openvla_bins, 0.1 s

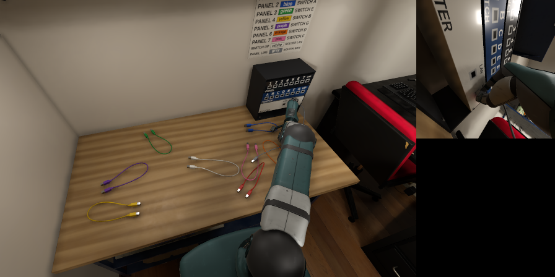R 468 -190 1055, 55 -40 74, -8 -90 -43, 1, tips 17 35 125, 16 57 125, 6 46 63. Base. Head -15 49. Camera 1562, 0 -66 -75

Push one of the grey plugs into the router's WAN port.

128 128 128 128 128 128 0 128 128 128 128 128 128 128 128 128 128 128 128 128 128
